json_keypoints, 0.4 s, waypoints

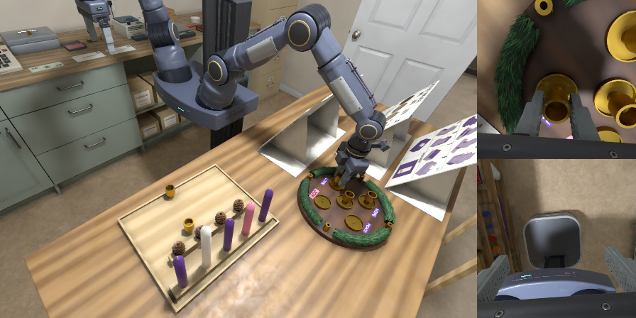R 372 -57 336, 0 0 -100, 0 -100 0, 110. L 0 719 56, 0 0 -100, 67 74 0, 28. Base. Camera 667 812 643, -55 -46 -69, -70 71 9
{"right": {"points": [372.3, -57.1, 456.4, 372.1, 7.7, 336.3, 372.1, -122.3, 336.5]}, "left": {"points": [0.0, 719.0, 175.9, 16.3, 736.8, 55.9, -16.3, 701.2, 55.9]}, "base": [0.0, 0.0, 0.000]}

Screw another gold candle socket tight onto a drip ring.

{"right": {"points": [372.2, -57.5, 456.4, 372.1, 7.5, 336.4, 372.1, -122.5, 336.4]}, "left": {"points": [-0.5, 718.3, 175.9, 21.1, 717.7, 55.9, -22.1, 718.7, 55.9]}, "base": [-0.1, 0.0, 0.000]}
